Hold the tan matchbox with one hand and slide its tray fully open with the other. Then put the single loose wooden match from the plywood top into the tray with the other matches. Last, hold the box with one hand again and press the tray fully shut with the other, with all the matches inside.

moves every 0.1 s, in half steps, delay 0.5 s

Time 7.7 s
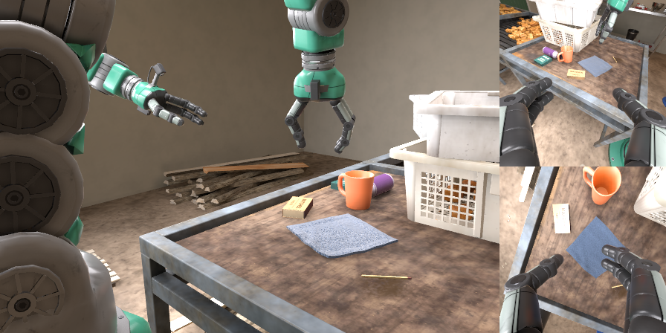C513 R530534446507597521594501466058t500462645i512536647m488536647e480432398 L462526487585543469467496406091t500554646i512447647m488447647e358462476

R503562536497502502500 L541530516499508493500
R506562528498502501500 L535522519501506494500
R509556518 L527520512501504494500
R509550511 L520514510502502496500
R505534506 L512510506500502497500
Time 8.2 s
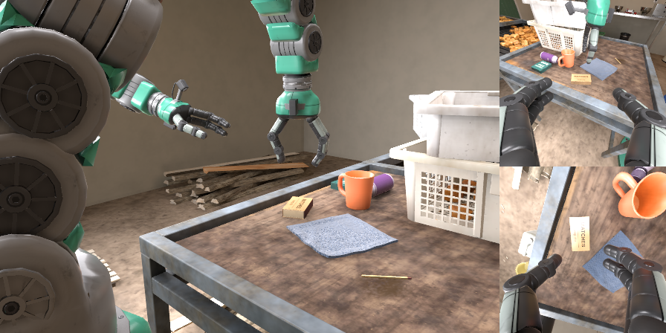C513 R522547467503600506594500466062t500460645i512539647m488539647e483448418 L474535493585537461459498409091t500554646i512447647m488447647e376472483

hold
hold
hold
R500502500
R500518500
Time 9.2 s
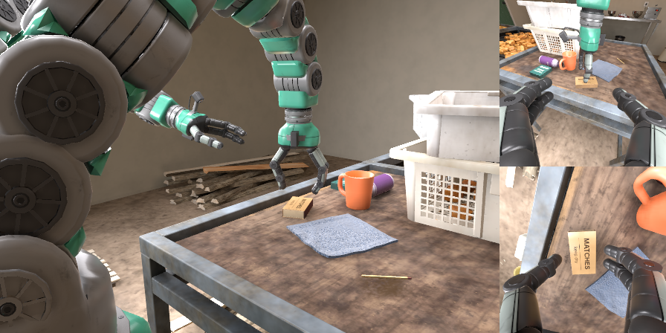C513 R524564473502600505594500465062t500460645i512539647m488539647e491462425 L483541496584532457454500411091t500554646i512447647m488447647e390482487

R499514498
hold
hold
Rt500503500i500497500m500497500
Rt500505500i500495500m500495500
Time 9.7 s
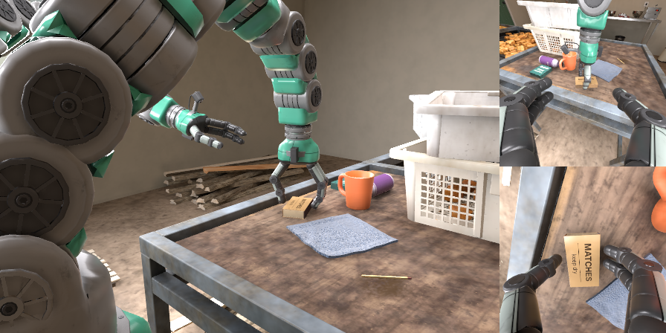C513 R523573473502600505594500465062t500460645i512539647m488539647e492467427 L483541496584532457454500411091t500554646i512447647m488447647e390482487

hold
Rt500505500i500495500m500495500
Rt500505500i500495500m500495500
Rt500505500i500495500m500495500
Rt500505500i500495500m500495500
Rt500502500i500499500m500499500
Rt500505499i500497499m500497499
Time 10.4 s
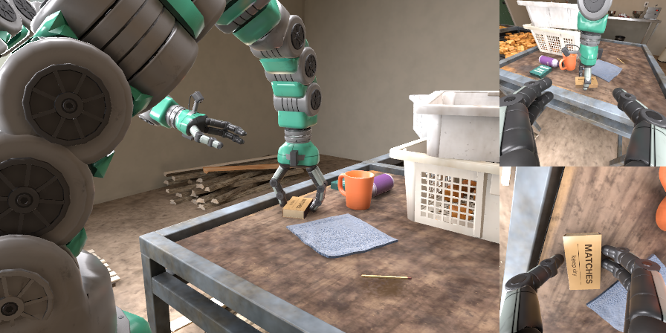C513 R523574473502600505594500465055t500464645i512535647m488535647e492468427 L483541496584532457454500411091t500554646i512447647m488447647e390482487

Rt500508498i500494499m500494499
Rt500509498
Rt500510498i500492499m500492499
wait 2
R500476500 L506500498
R500450500502498499500 L509502495
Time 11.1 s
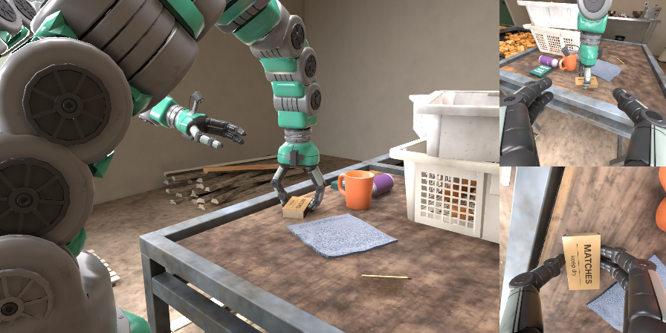C513 R523574473502600505594500465046t500468645i512531647m488531647e492468427 L483541496584532457454500411091t500554646i512447647m488447647e390482487

R498444497504488499500 L512504493
R494448495506478498500 L515504493
R491462495508470497500e471474482 L518506491
R491480492508466497500 L518506491
R491488489508464497500 L518506491
R491488492509464495500 L517504492
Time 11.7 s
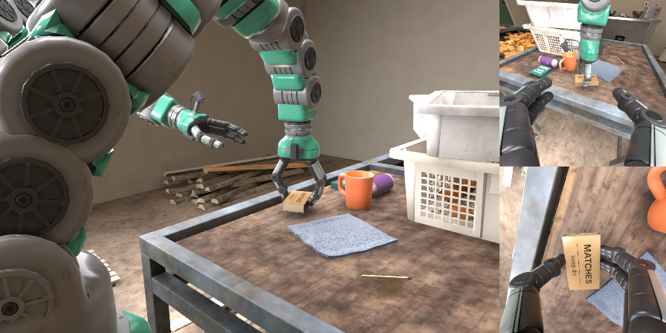C513 R524569473502600505594500466045t500469645i512531647m488531647e491465426 L484541496584532457454500411091t500554646i512447647m488447647e391482486

R489488493509464495500 L517504492
R490490490508464497500 L518506491
R489488493509464495500 L518506491
R491488492509464495500 L518506491
R491486492508464497500 L517506492
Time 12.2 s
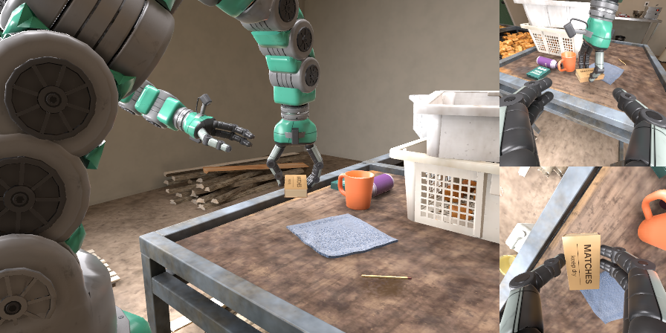C513 R521560471502599513600499493045t500469645i512531647m488531647e484457422 L488542493584532457454500411091t500554646i512447647m488447647e395483485

R491486492508464497500 L517506492
R491488492509464495500 L517506492
R494488492509464495500 L518506491
R492488493509464495500 L518506491
R491488492509464495500 L518506491
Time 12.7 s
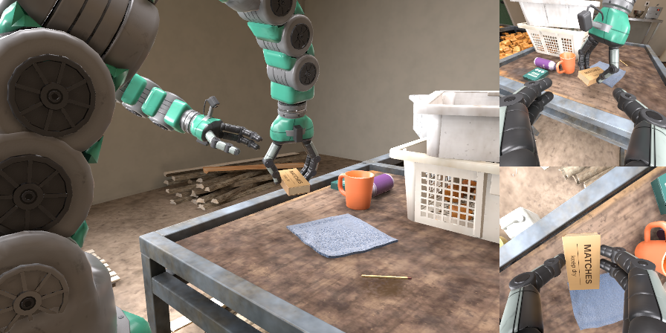C513 R518557469500597523596493527045t500469645i512531647m488531647e481451418 L493544491584532457454500411091t500554646i512447647m488447647e399484484

R490490490508464497500 L518506491
R491490492509464498500 L517504492
R492488493510466497500 L514504492
R492488493509468495500 L514506492
R494490495506474498500 L512504493
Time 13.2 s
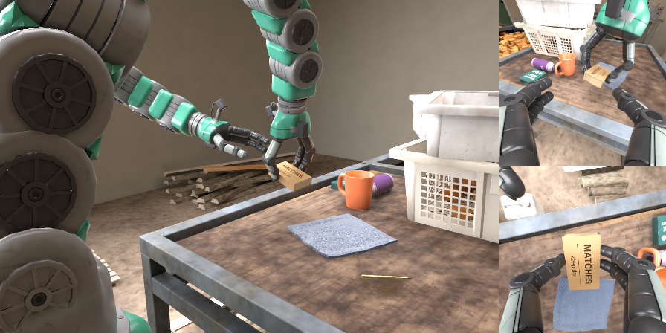C513 R516553467495595531581486557045t500469645i512531647m488531647e485445412 L498545488584532457454500411091t500554646i512447647m488447647e403485483

R498494497504480499500 L509502495
hold
hold
R500500500500500500500 L500500500
hold
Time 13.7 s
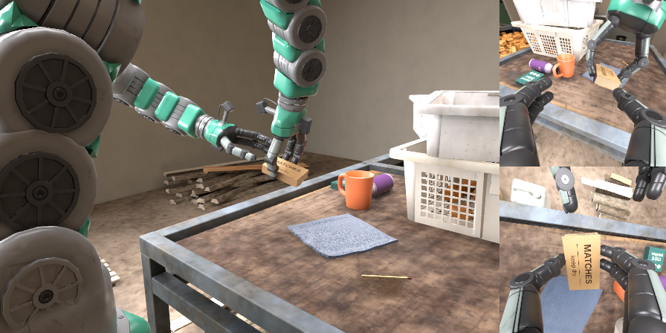C513 R513550465488593536558477579045t500469645i512531647m488531647e491441406 L502546486584532457454500411091t500554646i512447647m488447647e406486481

L502500499
L515504493
L527510486
L529510485
L527508486
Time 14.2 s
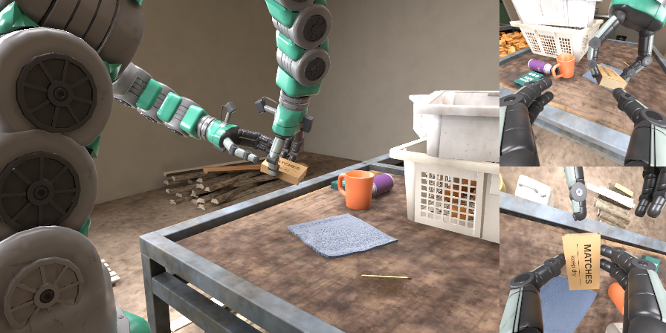C513 R513549465485592537550475583045t500469645i512531647m488531647e494441404 L504547485584532457454500411091t500554646i512447647m488447647e407487481

L529506488
L526506488
L515504493
L503500500
L482494509
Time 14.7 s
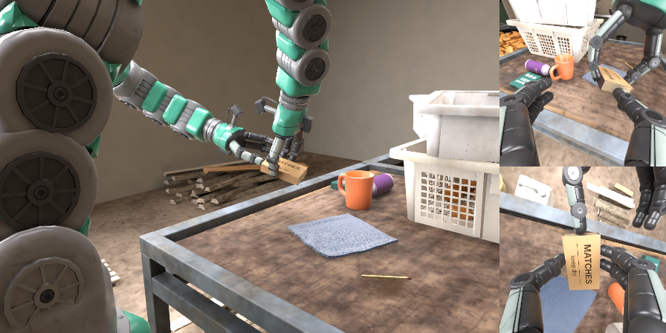C513 R513549465485592537550475583045t500469645i512531647m488531647e494441404 L508548483584532457454500411091t500554646i512447647m488447647e412488480

L464488518t500499500
L453486524
L453488521
R499504498497508500500 L464488515
R499508498496518501500e476504511 L472490509500500503500
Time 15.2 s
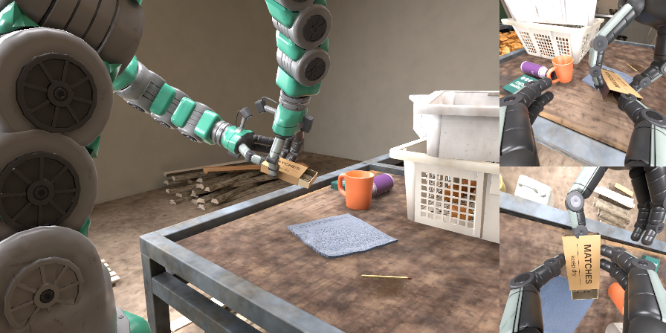C513 R513549465485592537550475583045t500469645i512531647m488531647e494441404 L513550481584532456454500411091t500555646i512447647m488447647e416489478

R497510500494526502500 L469492496499502506500
R499514498492532503500 L463494485499502506500
R497516500491534505500 L461498472502502509500
R497516500491536505500 L461506459501502512500
R497516500490536503500 L462510451500502513500
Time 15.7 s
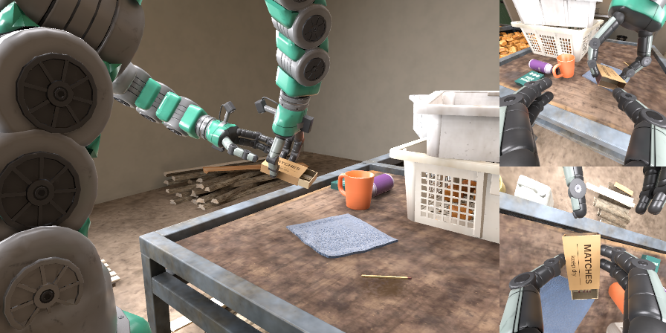C513 R513549465486592536552476582045t500469645i512531647m488531647e493441405 L502546486584532457455501411090t500554645i512447647m488447647e406486481

R497516500490536503500 L462508454500502513500
R497516500492536503500 L462508454501504514500
R499514498492536503500 L462512454501502514500
R499516498490536503500 L463508453501502512500
R497516500490536503500 L465508451500504513500
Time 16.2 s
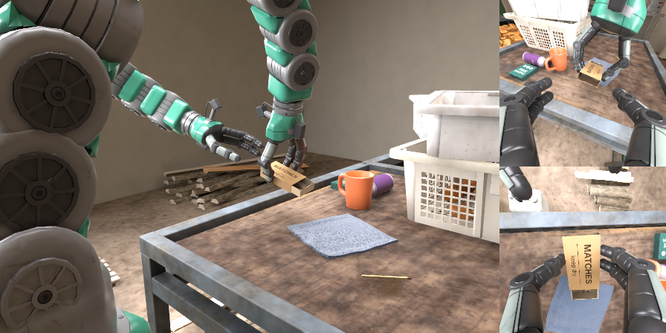C513 R512553465492594533575484564045t500469645i512531647m488531647e485443409 L492546480582538457454498411090t500554645i512447647m488447647e396479481

R497516500491536505500 L467510455500504513500
R497516500491536505500 L472514451500502513500
R499516498491536505500 L486514453501502512500
R499516498492536503500 L500516452502502509500
R498516501492536503500 L515518458501502507500
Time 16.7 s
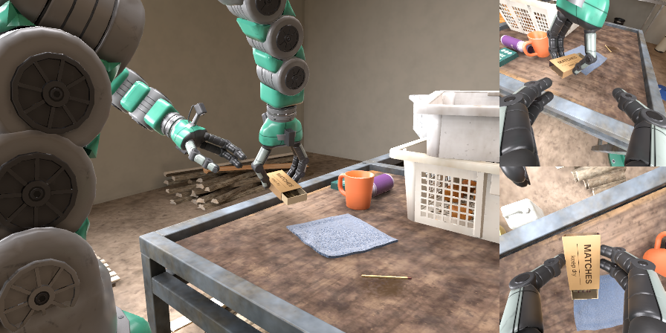C513 R512558464499597525593491536045t500469645i512531647m488531647e477448415 L481548467576548456454494412090t500554645i512447647m488447647e387472478

R497516502491536505500 L525518468
R499516498491536505500 L529518472
R500518497491536505500 L532516475
R500520500492534503500 L532514480
R498526501492528503500 L532514480
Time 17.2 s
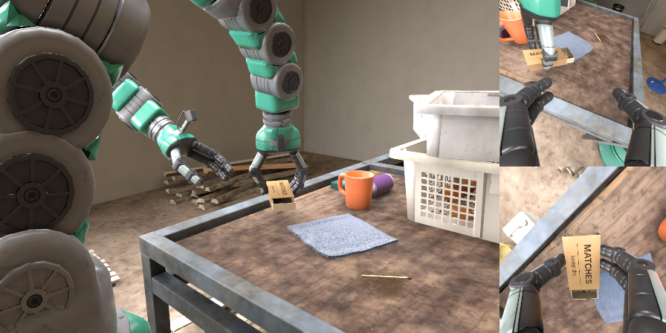C513 R511562464503599517600497503045t500469645i512531647m488531647e472454419 L476552454570556456453490412090t500554645i512447647m488447647e385467473

R499534498495518504500 L532514480
R499536498498508501500 L532514480
R500524500 L531514481
L529512482
L525510486
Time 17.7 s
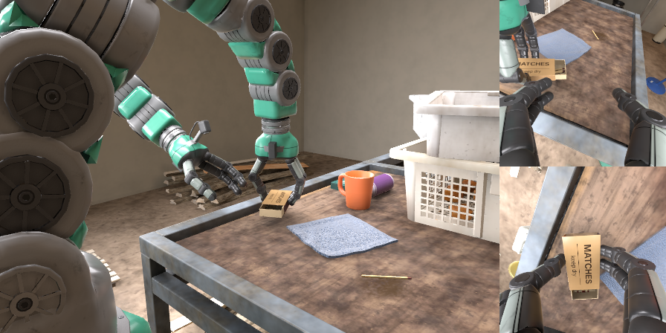C513 R511567464503600507595499469045t500469645i512531647m488531647e472460423 L483557446569557455452488413090t500554645i512447647m488447647e394470471

L519508488
L509506493
hold
hold
hold
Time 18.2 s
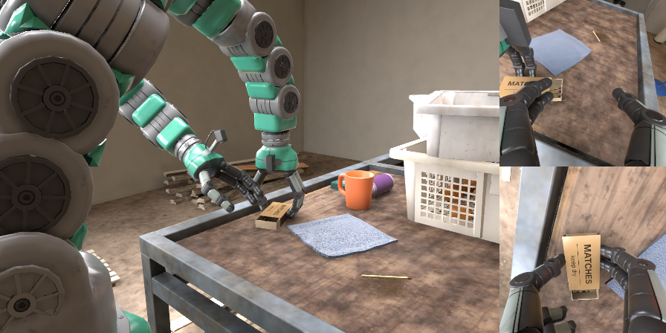C513 R511574464502600505592500461045t500469645i512531647m488531647e474465425 L492561441569557455452489413090t500554645i512447647m488447647e402474468

L511508494
L523516490
L523522490
L517526492500498500500
L509526493
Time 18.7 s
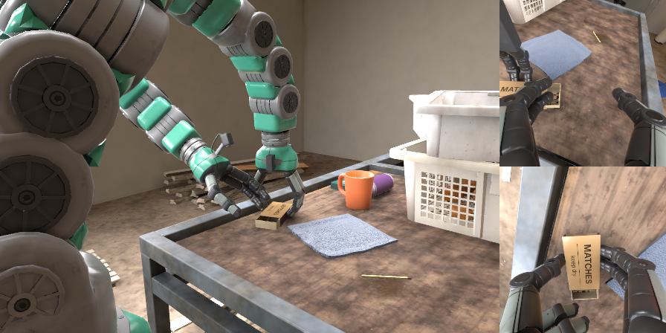C513 R511574464502600505592500461045t500469645i512531647m488531647e474465425 L494562439569557455453489413090t500554645i512447647m488447647e404476467

L503522498
L500512500
L499504498
L495502484
L488500469m500497499
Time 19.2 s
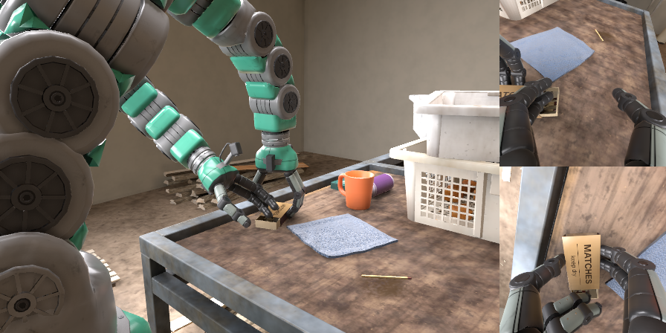C513 R511574464502600505592500461045t500469645i512531647m488531647e474465425 L499568437569557455453489412090t500554645i512447647m488447647e409480466

L485498461
L486498465
L488500471
L490500475m500501500
L495500486
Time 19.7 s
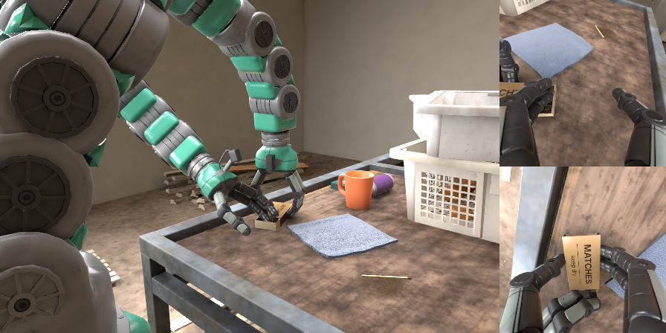C513 R511574464502600505592500461045t500468645i512531647m488531647e474465425 L498570434569557456453489412090t500554645i512447647m488447647e408483466

hold
R500500500 Lm500504501
Lm500505501
Rt500507499i500494499m500494499 L501498502m500505501
Rt500502500i500498500m500498500 L503492508m500505501
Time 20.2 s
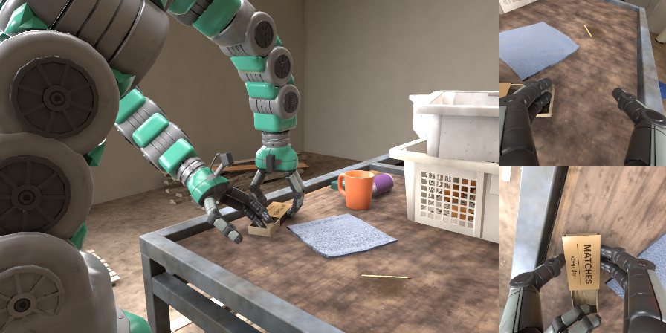C513 R511574463502600505592500461045t500468645i512531647m488531647e474465425 L495570426569557456453489412092t500554645i512447647m488444646e404484464

Rt500499500i500501500m500501500 L504482515m500505501
Rt500499500i500502500m500502500 L499474518m500505500
R500498500t500498500i500502500m500502500 L492472522m500500499
R500478500t500498500i500503500m500503500 L476476531m500498500
R502454496t500494500i500505500m500505500 L462482545m500497500
R508438484504502499500t500494500i500506500m500506500e480460475 L452484555
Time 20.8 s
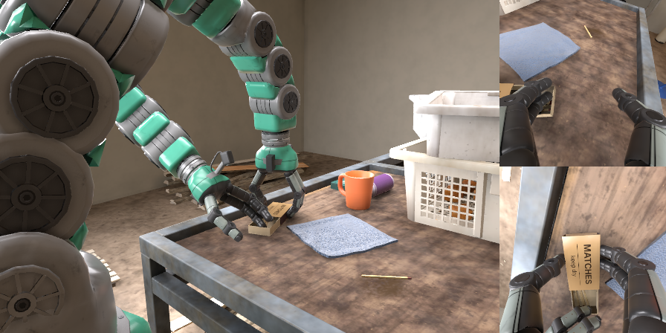C513 R511574463502600505592500461047t500468646i512531647m488531647e474465425 L495568427569557456453489412090t500554645i512447647m488447647e404483464

R517432469509500495500 L447482559
R530436451515500493500 L445480563
R533446441517500492500 L443478567
R529460447514500492500 L443476567
R521474461511500494500 L448478566
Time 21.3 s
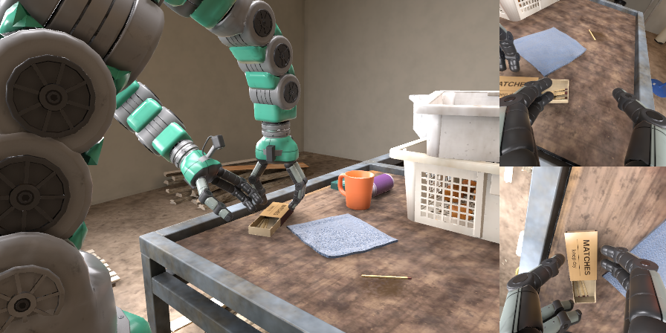C513 R511567463502600505592500461055t500463646i512535647m488535647e473461423 L489562437569557456453489412090t500554646i512447647m488447647e399476467

R511486479 L456482554
L468488540
R501500502499500498500 L485494519
L496498505
hold
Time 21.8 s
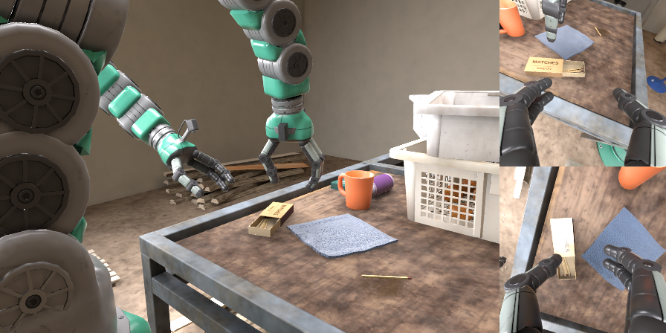C513 R518553450508598519592500461062t500460646i512539647m488539647e469446411 L474556455569557456453489412090t500554646i512447647m488447647e386470474

hold
hold
hold
Rt500495501i500505501m500505501
Rt500483503i500517502m500517502
Rt500472501i500526501m500526501
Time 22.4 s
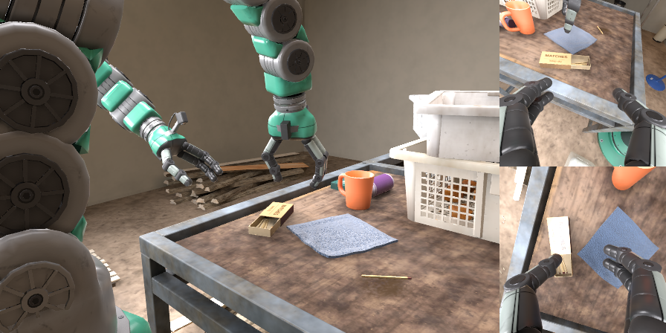C513 R519552448510597520592499461062t500460646i512539647m488539647e470444408 L469554462569557456453489412090t500554646i512447647m488447647e381467477

Rt500471498i500526499m500526499
Rt500480497i500518498m500518498
Rt500490498i500512498m500512498
Rt500495499
Rt500498500
hold
R500500497t500504500i500497500m500497500
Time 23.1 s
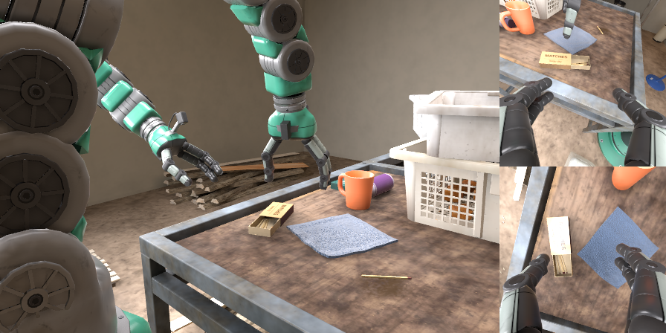C513 R519552448510597520592499461110t500435648i512562649m488562649e470444408 L469554462569557456453489412090t500554646i512447647m488447647e381467477

R506502488498508501500t500510500i500492500m500492500
R511504479498518504500t500512500i500489500m500488500
R519506465498526504500t500511500i500489500m500489500
R524508456498532504500t500508500i500489500m500489500
R526510452496534505500t500507500i500489500m500489500
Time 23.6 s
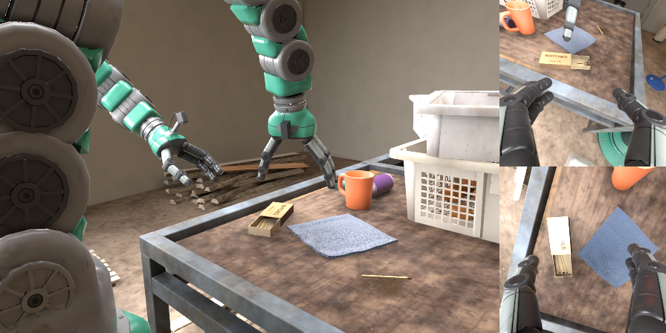C513 R519552448510597520592499461126t500424645i512574647m488574647e470444408 L469554462569557456453489412090t500554646i512447647m488447647e381467477

R526512449495536506500t500505500i500489500m500489500
R528512448495536506500t500506500i500489500m500489500
R528510448496536505500t500506499i500489497m500489497
R528510451496536505500t500507499i500489493m500489492e515512493
R526510452496536505500t500508499i500488487m500488487e516514495
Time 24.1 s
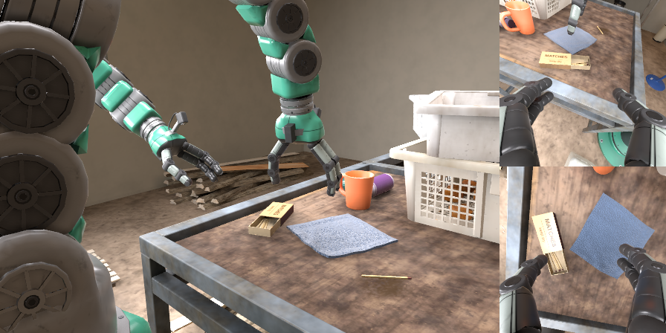C513 R523553441510598517583501444104t500439646i512560647m488560647e471445407 L469554462569557456453489412090t500554646i512447647m488447647e381467477

R528510451496536505500t500509497i500488486m500488486
R526510449495536506500t500509494i500489490m500489490
R525510450495536506500t500509491i500489495m500489495
R528508451496534505500t500510488i500490499m500490499
R528508451496534505500t500511490m500493500
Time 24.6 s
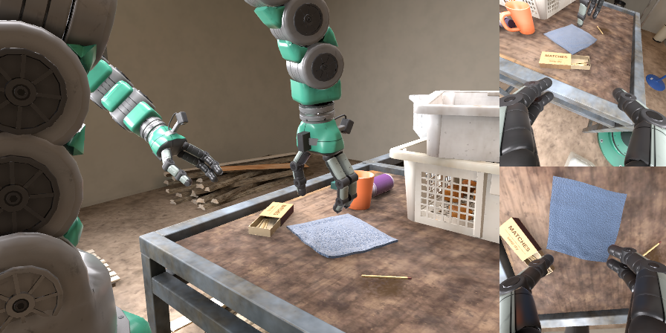C513 R530556426509599511560503420077t500448645i512542644m488542644e476447404 L469554462569557456453489412090t500554646i512447647m488447647e381467477

R528510451496536505500t500509493i500495500m500495500
R528510451496536505500t500507497i500495500m500496500
R528512451496536505500t500506499
R526524452498534507500t500506500
R522536457498530507500t500507500
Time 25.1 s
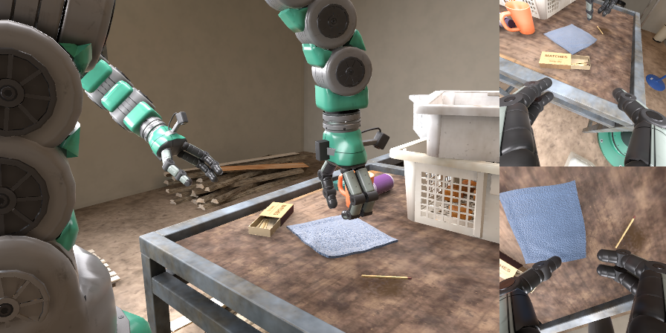C513 R537558412506600505529503404046t500462636i512525631m488525630e483449401 L469554462569557456453489412090t500554646i512447647m488447647e381467477

R513544472497520502500m500499500
R506542488t500505500
R500526497500502500500t500501499i500499499m500498499
Rt500501500i500500499m500499500
Rt500501500m500500501
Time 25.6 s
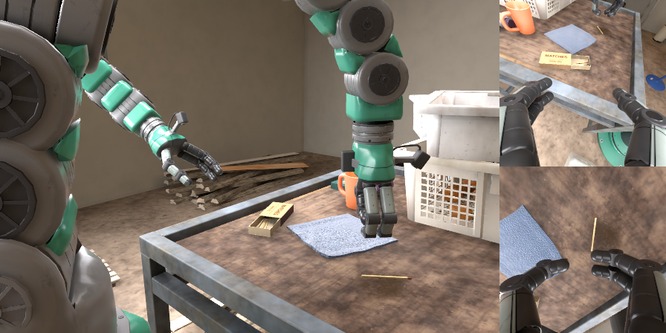C513 R544562398501600501495501400027t500474629i512518631m488519631e494452397 L469554462569557456453489412090t500554646i512447647m488447647e381467477

R501500502i500501500m500501500
Re494506505
R500500500
R500508500
R500522500
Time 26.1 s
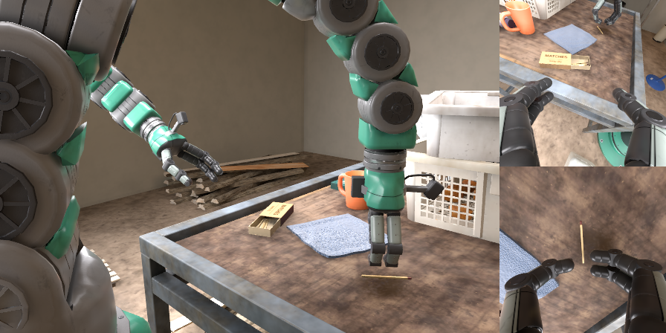C513 R546570394500600500485500401021t500480629i512517630m488517630e500457396 L469554462569557456453489412090t500554646i512447647m488447647e381467477

R500530500
R498530501
R498526501
R501520502
R501514502
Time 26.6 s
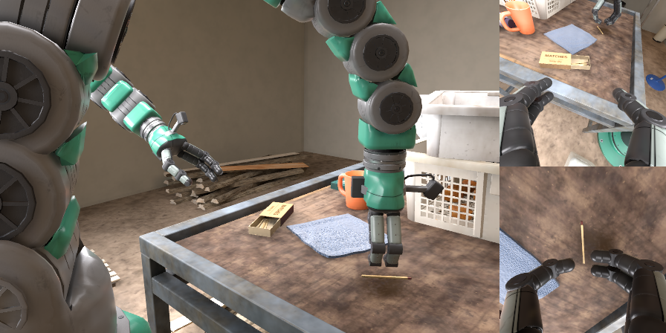C513 R546571395500600500486500401021t500481629i512518630m488518630e500458397 L469554462569557456453489412090t500554646i512447647m488447647e381467477

hold
hold
R500502500
R500504500i500500501
Rm500500501
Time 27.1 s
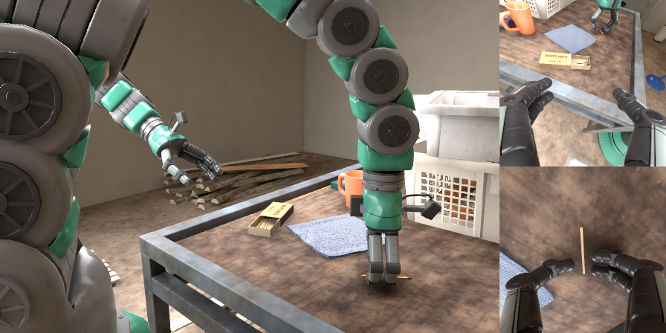C513 R546579395499600500485500401021t500481629i512518630m488518630e504462398 L469554462569557456453489412090t500554646i512447647m488447647e381467477

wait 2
Rt500504501i500495501m500495501
hold
Rt500504500i500495500m500495500
Rt500504500i500495500m500495500
Ri500495500m500495500
Rt500503500i500495500m500495500
Rt500503500i500496500m500495500
Rt500503500i500496500m500496500
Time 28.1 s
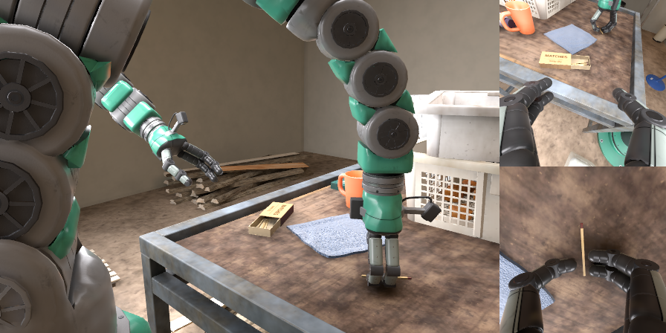C513 R546579395500600500486500401014t500484630i512514631m488515631e504462398 L469554462569557456453489412090t500554646i512447647m488447647e381467477

Rt500503501i500496501m500496501
Rt500504501i500496501m500497501
hold
R500504500t500500499i500500499m500500499
Rt500502498i500498498m500498498
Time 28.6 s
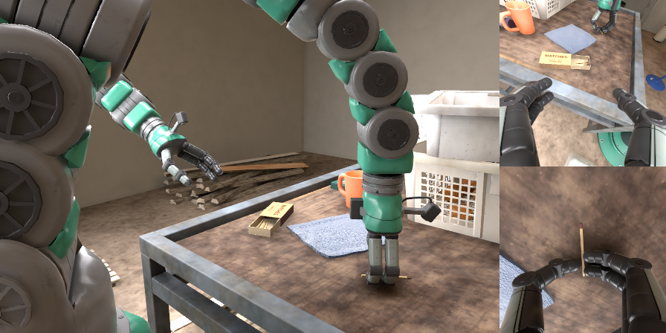C513 R546579395500600500486500401003t500489629i512508630m488508630e504462398 L469554462569557456453489412090t500554646i512447647m488447647e381467477

hold
Rt500503499i500497499m500497499
hold
hold
R500492500
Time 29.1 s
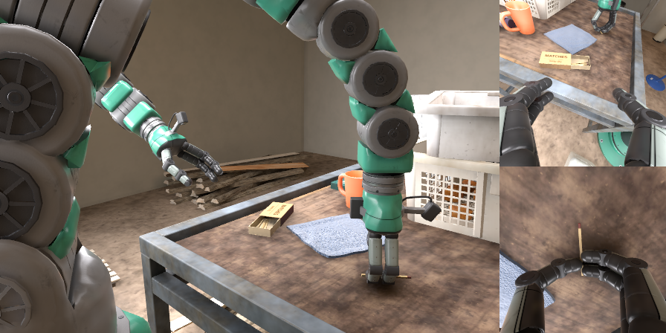C513 R546579395500600500486500401000t500490629i512506630m488506630e504462398 L469554462569557456453489412090t500554646i512447647m488447647e381467477

R500476500
R500460500500498500500
R497450502500496500500
R482460516498486501500
R467476529496474505500
R458490538496466505500
R454496538496464505500
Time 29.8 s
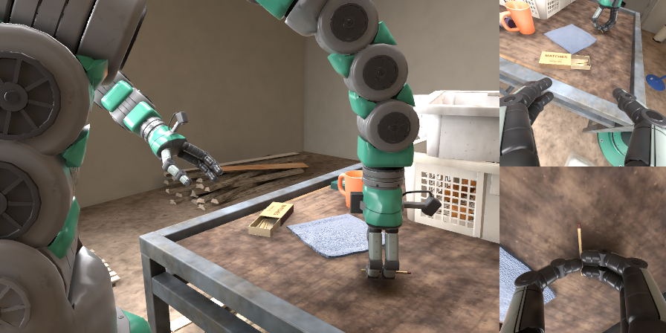C513 R546576395500600500486500401000t500491630i512505630m488505630e503461398 L469554462569557456453489412090t500554646i512447647m488447647e381467477

R454498538496464508500e464506525
R454498538496464508500e464508525
R455498540498464507500e464506523
R455498540498464507500e466502521
R454498541496462505500
